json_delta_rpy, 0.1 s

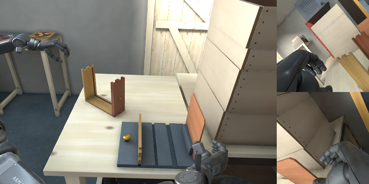R 599 -620 149, 65 70 -28, 73 -68 1, 44, tips 15 18 124, 21 77 125, 4 76 125, -12 77 122, -28 79 109. L 489 204 222, 51 -43 -75, -54 52 -66, 36, tips 15 -22 124, 21 -72 125, 4 -72 125, -13 -73 122, -28 -75 109. Base. Camera 96 -798 642, 59 61 -53, 73 -68 4

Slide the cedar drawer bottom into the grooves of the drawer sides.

{"right": {"position": {"x": 0.6, "y": 1.1, "z": 0.1}, "grip": 0.46}, "left": {"position": {"x": 0.6, "y": 0.1, "z": -0.3}}}
